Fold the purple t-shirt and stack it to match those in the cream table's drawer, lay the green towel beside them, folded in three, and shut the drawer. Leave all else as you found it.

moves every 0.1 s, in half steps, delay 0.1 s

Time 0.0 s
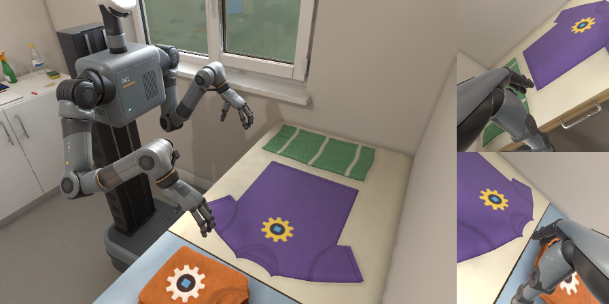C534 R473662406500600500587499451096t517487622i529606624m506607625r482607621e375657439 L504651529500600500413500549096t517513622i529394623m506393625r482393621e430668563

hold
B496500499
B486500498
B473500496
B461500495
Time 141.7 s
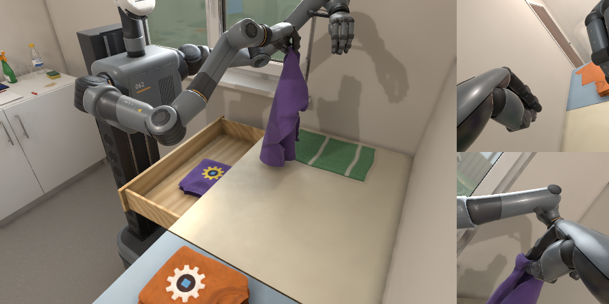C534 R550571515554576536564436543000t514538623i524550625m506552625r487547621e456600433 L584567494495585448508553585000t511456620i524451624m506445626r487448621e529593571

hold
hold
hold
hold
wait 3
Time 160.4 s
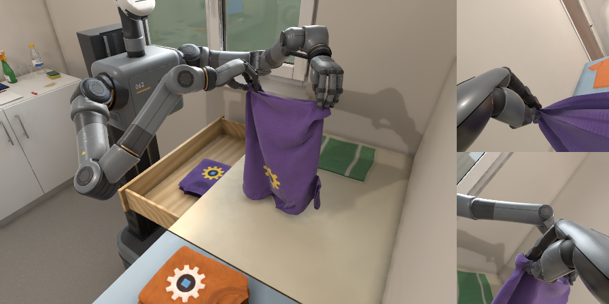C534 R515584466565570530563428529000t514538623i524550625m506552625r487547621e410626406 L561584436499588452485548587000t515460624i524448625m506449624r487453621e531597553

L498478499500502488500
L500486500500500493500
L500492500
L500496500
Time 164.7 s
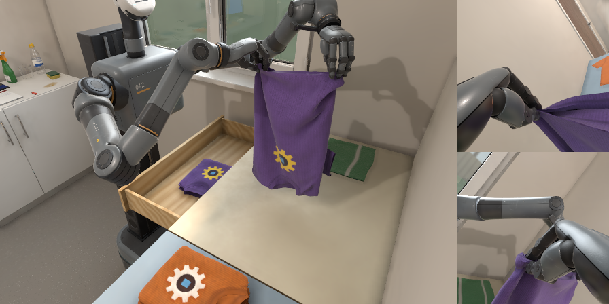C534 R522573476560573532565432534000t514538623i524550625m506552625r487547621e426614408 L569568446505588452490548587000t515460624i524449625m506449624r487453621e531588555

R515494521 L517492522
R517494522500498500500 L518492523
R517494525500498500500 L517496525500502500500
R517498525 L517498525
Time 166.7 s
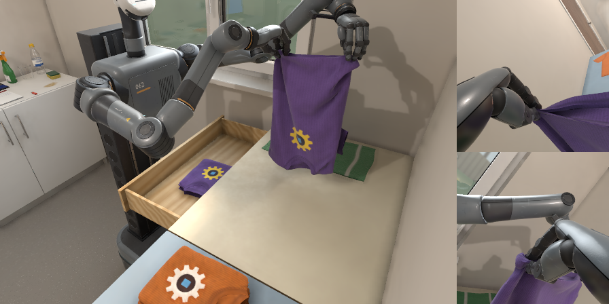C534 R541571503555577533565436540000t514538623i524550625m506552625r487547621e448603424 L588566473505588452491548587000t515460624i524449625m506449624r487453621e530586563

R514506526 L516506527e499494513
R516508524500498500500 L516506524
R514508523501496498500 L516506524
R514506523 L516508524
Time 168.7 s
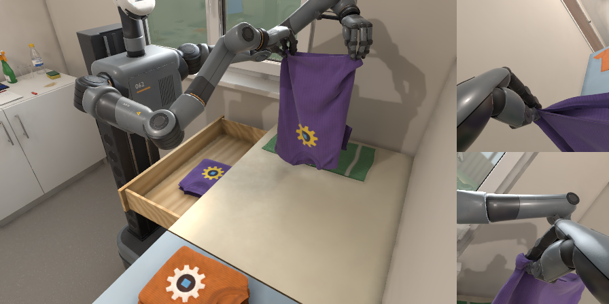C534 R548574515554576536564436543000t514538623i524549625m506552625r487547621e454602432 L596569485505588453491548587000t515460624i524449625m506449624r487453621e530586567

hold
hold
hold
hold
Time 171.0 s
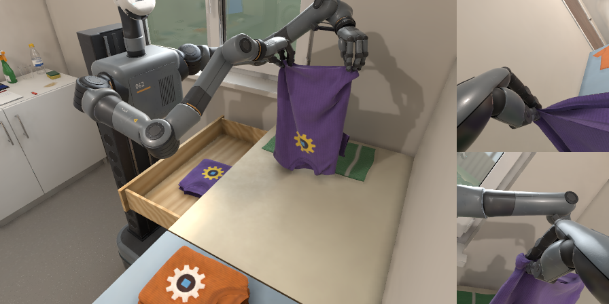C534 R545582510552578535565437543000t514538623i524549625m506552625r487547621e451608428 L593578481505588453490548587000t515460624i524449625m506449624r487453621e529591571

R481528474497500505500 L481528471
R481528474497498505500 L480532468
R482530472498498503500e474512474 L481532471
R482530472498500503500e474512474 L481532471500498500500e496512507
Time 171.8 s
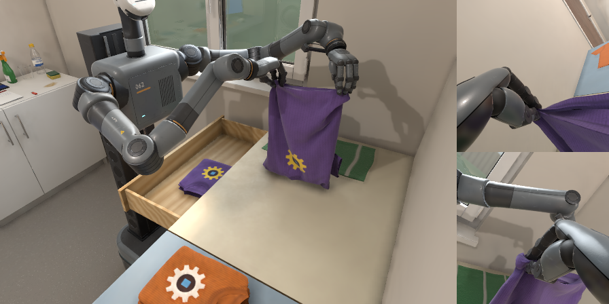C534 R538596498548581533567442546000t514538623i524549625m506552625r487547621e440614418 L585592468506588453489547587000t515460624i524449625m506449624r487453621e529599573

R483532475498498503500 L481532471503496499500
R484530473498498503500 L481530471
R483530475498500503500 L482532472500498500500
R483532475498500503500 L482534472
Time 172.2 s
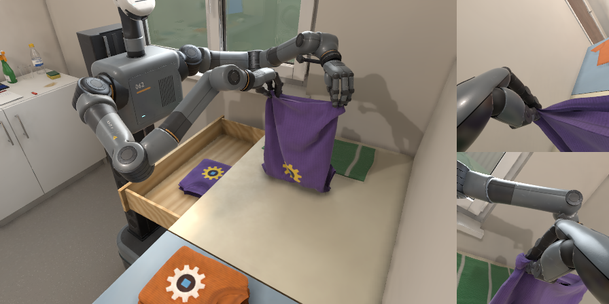C534 R534603492546583532568444547000t514538623i524549625m506552625r487547621e434618415 L581599462507589454487546588000t515460624i524449625m506449624r487453621e529602572

R483532475498498503500 L482532472500498500500
R483532475498498503500 L481532471
R484530473 L481532471503498499500
R483530475498498503500 L481532471503496499500
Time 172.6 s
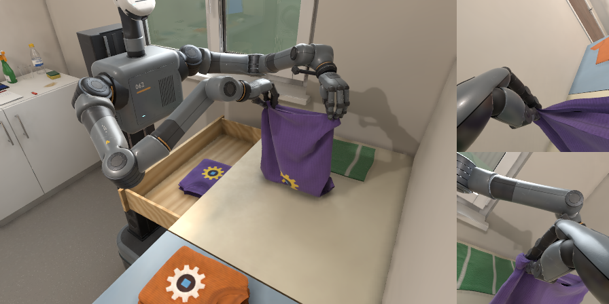C534 R531610487544584531569446549000t514538623i524549625m506552625r487547621e428620411 L577606456507589455486546588000t515460624i524449625m506449624r487453621e528605571

R481532474 L481532471
R481532474498500503500 L482532472500498500500
R483532475498500503500 L482532472500498500500
R484530473498498503500 L481532471500498500500
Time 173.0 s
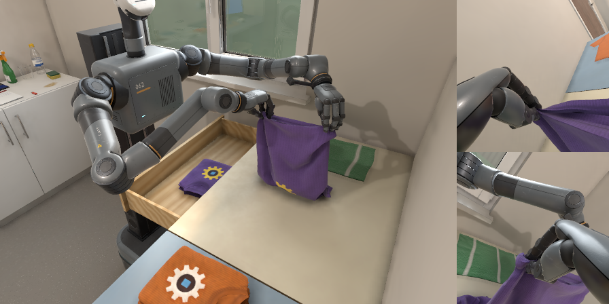C534 R527617481542586530570448550000t514538623i524550625m506552625r487547621e421623409 L573613450508589456484545588000t515460624i524449625m506449624r487453621e528608568

R484532473498498503500 L481532471500498500500e500508488
R483530475498498503500 L481532471500498500500
R483532475498498503500 L481532471500496500500
R483530475498500503500 L482532472
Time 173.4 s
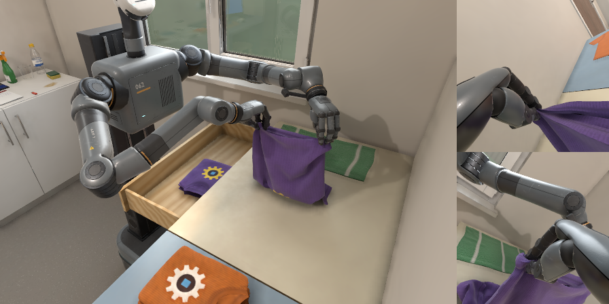C534 R523624475539587530570451552000t514538623i524550625m506552625r487547621e414624406 L569621443508590457483544588000t515460624i524449625m506449624r487453621e528610566

R483532475498500503500 L481534471503498499500
R483530475 L482532472501496498500
R482530472499500502500 L482532469500494500500
R482530472499500502500 L482532472500494500500
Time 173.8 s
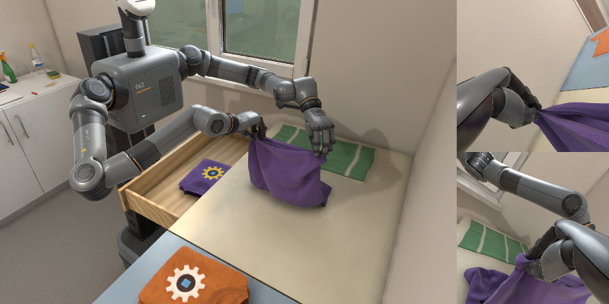C534 R520631469538588529571452552000t514538623i524550625m506552625r487547621e408625405 L565628437510590458480544588000t515460624i524449625m506450624r487453621e528614561

R483530475 L482534472500494500500
R483530475499500502500 L482532472498494499500
R481532474 L481532471
R481532474499500502500e468494494 L481532471500496500500
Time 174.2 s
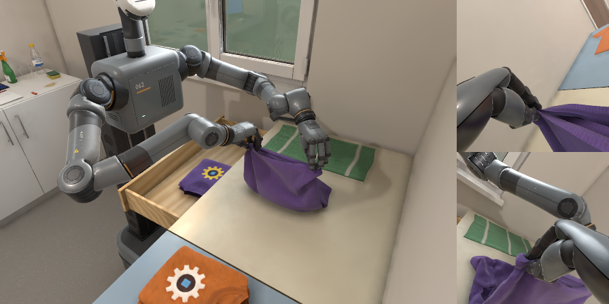C534 R516637463537588528571453553000t514538623i524550625m506552625r487547621e401625403 L561635431511590458477544587000t515460624i524449625m506450624r487453621e526620557

R482530472 L481532471500494500500
R482530472499500502500 L482534472500494500500
R483532475 L481534471500494500500
R483530475499500502500 L481532471499494497500
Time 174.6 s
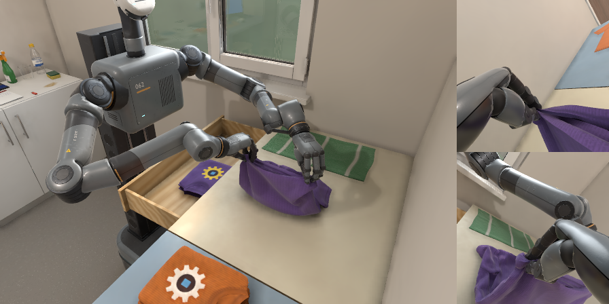C534 R512644457537589528571454553000t514538623i524550625m506552625r487547621e394624403 L557642424512590459473543586000t515460624i524449625m506450624r487453621e523625551

R482530472 L481532471499494497500
R481530474499500502500 L482532472500494500500
R481530474 L482532472500494500500
R483530475499500502500 L482532472
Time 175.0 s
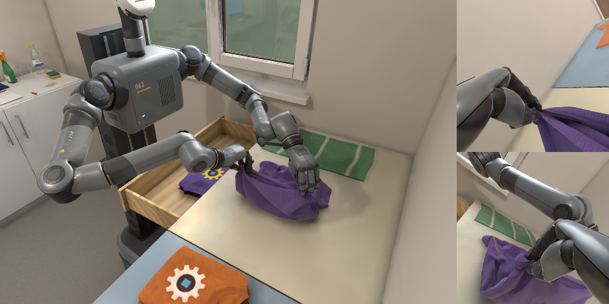C534 R508651451536589527572455553000t514538623i524550625m506552625r487547621e389624402 L553649418515590459470543585000t515460624i524449625m506450624r487453621e520631545

R484530473 L481532471498496499500
R482530472499500502500 L482532472500494500500
R481530474 L482532472500494500500
R481530474499500502500 L481532471500494500500
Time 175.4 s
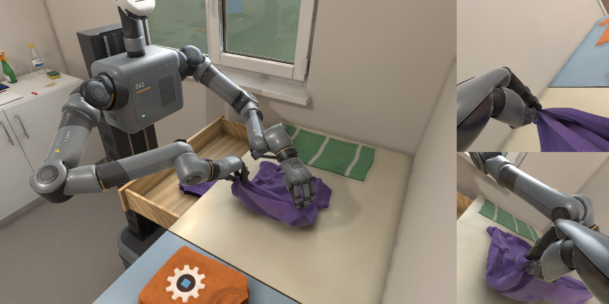C534 R505658445535590527572456553000t514538623i524550625m506552625r487547621e384624403 L549657412516590460467543584000t515460624i524449625m506450624r487453621e515635539

R482530472 L481532471498494499500
R482530472 L481530471498494499500
R481530474 L479530473498494499500
R479530473 L481530471497494498500
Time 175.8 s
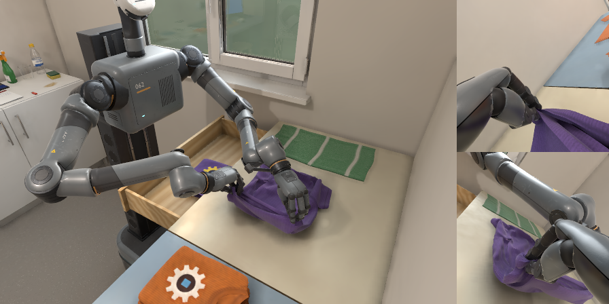C534 R501664439535590526572456553000t514538623i524550625m506552625r487547621e380625404 L545664405518590460463544582000t515460624i524449625m506450624r487453621e509639532

R479528473 L481532471497494498500
R479528473e485498502 L481530471497494498500
R481528471 L481530471
R481528471 L481530471497496498500
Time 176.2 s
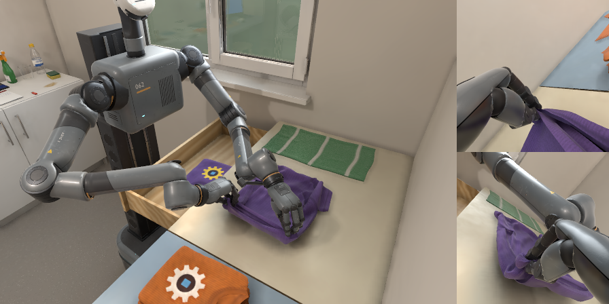C534 R496671433535590526572456553000t514538623i524550625m506552625r487547621e376626405 L541670399520589459460546580000t515460624i524449625m506450624r487453621e502643526

R479528473 L481530471497494498500
R479528473 L478532472497494498500
R481526471 L477528469497494498500
R479526470 L477528469498494499500e472490466
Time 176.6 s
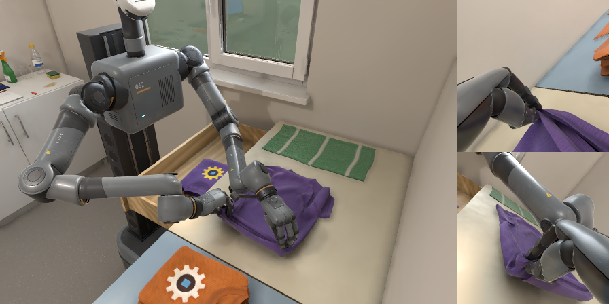C534 R492677427535590527572456553000t514538623i524550625m506552625r487547621e373628406 L537677392523588458458548577000t515460624i524449625m506450624r487453621e494644518

R478524472 L476526471498494499500e481484467
R478522474 L481522474497494498500e482482469
R481518478 L480520475497494498500e483482470
R486512484 L486514481e487484475
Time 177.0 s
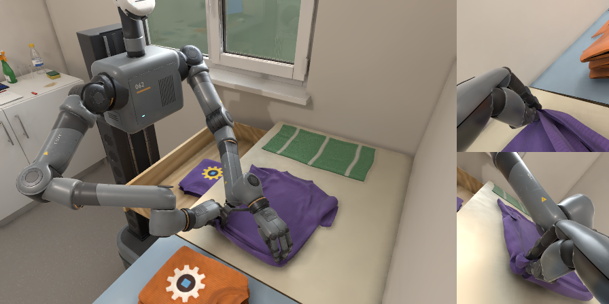C534 R488682421535590527572456553000t514538623i524550625m506552625r487547621e370629408 L532683386525587458455549575000t515460624i524449625m506450624r487453621e489641511

R493506488 L489508488499496497500e490488482
R498502496
L496500500498496496500
hold
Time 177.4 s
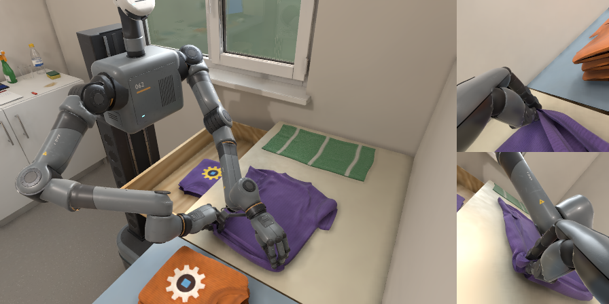C534 R486684418535590527572456553000t514539623i524550625m506552625r487547621e369630409 L530685383524587458454549575000t515460624i524449625m506450624r487453621e488638507

hold
L502496501m500511494
R502498501 L503494502t505475487i499513494m500502497r499492501
L507492504t503503498i501491500m500487500r498479502e513500506
L506492506t502524500i502476499m500475501r498473500e516498508
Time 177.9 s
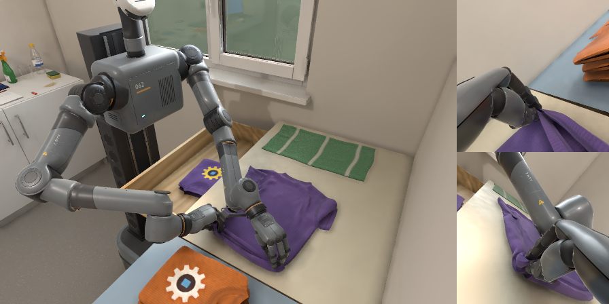C534 R486684418535590527572456553000t514539623i524550625m506552625r487547621e369630409 L530684383524587457454549574000t515460624i524448625m506449624r487451621e488638507

L507494504t502528501i502475500m500478501e513496506
L507496504t501526500i502478499m500483500r499491498e511496505
L505494503t500510500i501491500r499494499e511498505
L506492502t500501500i500498500m500497500e511496505
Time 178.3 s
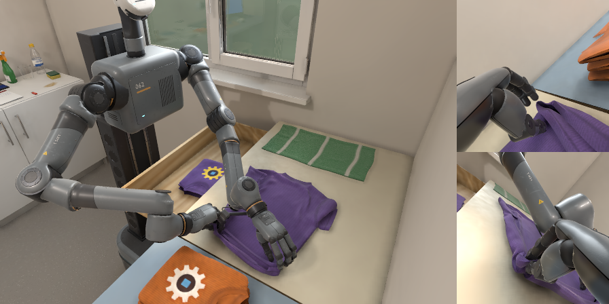C534 R486684419535590527572456553000t514538623i524550625m506552625r487547621e369630408 L532683384526587458454550573044t517484624i526424625m506425625r485426621e491637508

L508494503
L508490505
L509476513502498501500
L508462521503496502500
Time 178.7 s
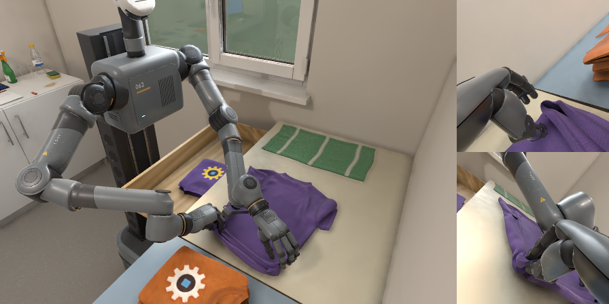C534 R486684419535590527572456553000t514539623i524550625m506552625r487547621e369630408 L533682385527587458454550573048t517486624i526422625m506421625r485422621e493637509

L505446534506494502500
L505440548508490503500
L505446560510490504500e542504550
L501458569510492506500e531512555
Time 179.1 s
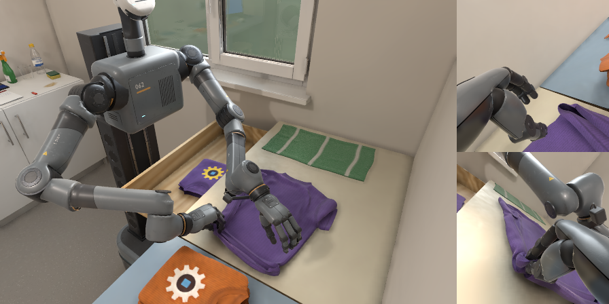C534 R486684418535590527572456553000t514539623i524550625m506552625r487547621e369630408 L535671392527588462450547573047t517485624i526422625m506421625r485422621e500639518

L500474578510492506500
L500480585507492507500
L499486587507492507500
L499488587508492505500
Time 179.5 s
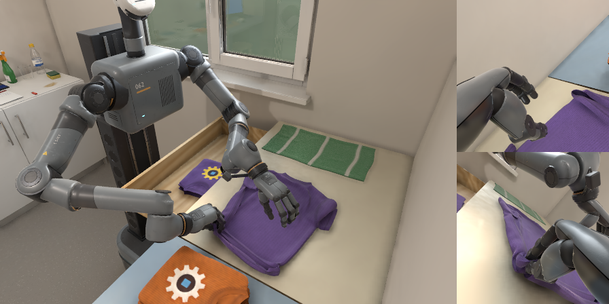C534 R486684418535590527572456553000t514539623i524550625m506552625r487547621e369630408 L535664409525592469443540572047t517485624i526422625m506422625r485422621e506643531

L499488587508492505500
L498488589507492507500
L499488587507492507500
L501488588510492506500e510502563
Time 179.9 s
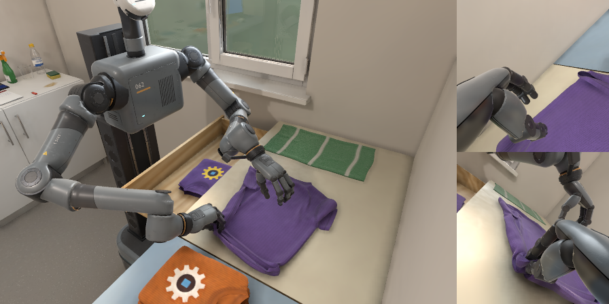C534 R486684419535590527572456553000t514539623i524550625m506552625r487547621e369630408 L534661428523594475438534571047t517485624i526422625m506422625r485422621e508646546

L501488588510492506500e507498564
L498488589507492507500e501498565
L498488589507490507500
L498492589509490508500
